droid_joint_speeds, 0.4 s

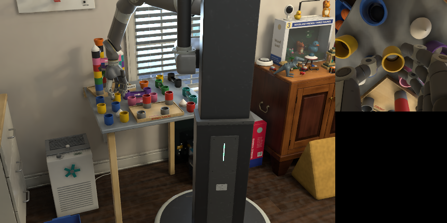R joints -62 72 -17 74 16 43 55, 458 502 792, 1 0 -100, 86 -52 0, 41, tips 0 -29 175, 30 27 177, 0 35 179, -30 27 177. Torso joints 893. Base. Camera -1356 247 1526, 91 -2 -42, -2 -100 -1

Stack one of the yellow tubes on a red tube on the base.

[0.19, -0.52, 0.13, 0.71, -0.08, -0.26, -0.49, 0.82, 0.000, -0.014, 0.005, 0.000, 0.006, 0.003, 0.000, 0.008, 0.003, 0.000, 0.006, 0.003, 0.000, 0.000, 0.000, 0.000]
